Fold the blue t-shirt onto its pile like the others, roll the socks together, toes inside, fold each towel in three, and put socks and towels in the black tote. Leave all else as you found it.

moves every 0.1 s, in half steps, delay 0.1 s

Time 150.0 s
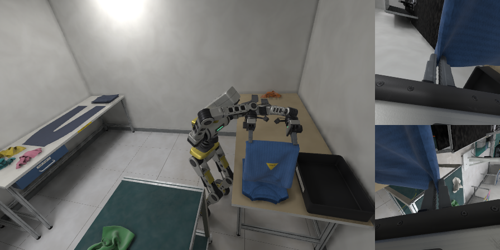C532 R567669448480565427483424437006e508631474 L622668433476542412511591540006e626674547

R482500462490500503500e484498495 L479502460492500502500
R482502462490500503500 L482502462492500502500
R483500464490500503500 L483500464492500502500
R483500464490500503500 L483500464492500502500
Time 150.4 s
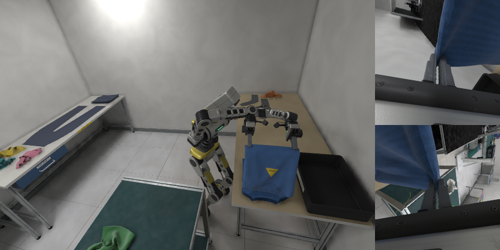C532 R563669439479560423484420442006e504631472 L618669424475537411510593535006e622675540

R486502467492500502500 L486502467492500500500
R489504470494500502500 L491504469492500502500
R491504471496500501500 L493504471494498502500
R491504471494500502500 L491504471494498502500
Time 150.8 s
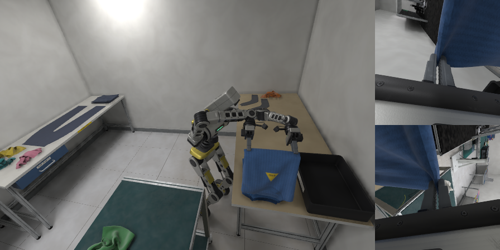C532 R561670432478556420485417446005e502632469 L616670417474532409508595531006e618677534

R490504474494500502500 L491504471494500502500
R492504473494500500500 L491504471494500502500
R491504471 L491504471494500502500
R491504471496500501500 L491502471492500502500
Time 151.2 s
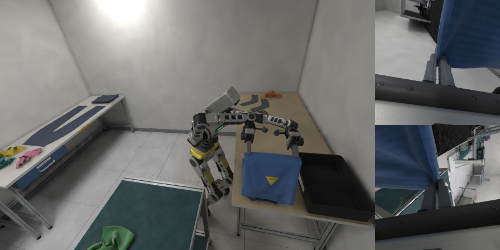C532 R559671426477553418486415449005e500633467 L614671411474528408507596527006e612678528

R491504471494500502500 L491502471492500502500
R492504473494500502500 L494504473494498500500
R495502483496500501500 L495502483
hold
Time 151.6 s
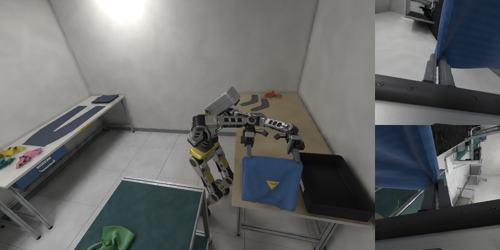C532 R557672420477550417487414452005e498634465 L612672405474524407507597523006e603678522

hold
hold
L500500500
hold
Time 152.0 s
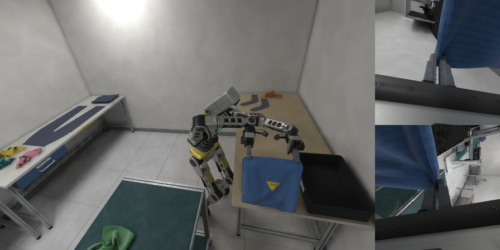C532 R557672420477550417487413452005e498635465 L612671405474524406507597523006e601678521

hold
hold
hold
hold
